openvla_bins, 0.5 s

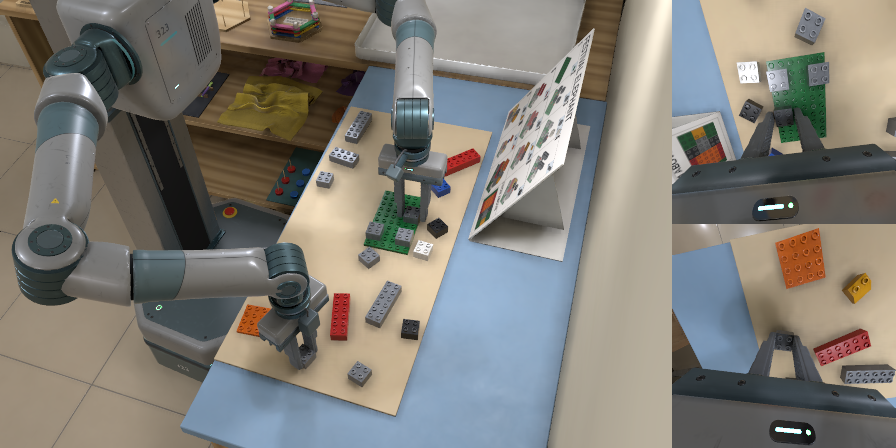R -60 240 1277, 8 65 76, 63 -63 46, 30. L 163 -25 1473, 8 65 75, -94 -20 27, 38. Camera 1142, -8 -65 -76

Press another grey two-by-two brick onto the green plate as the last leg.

157 51 141 132 167 173 0 106 68 140 129 130 130 76
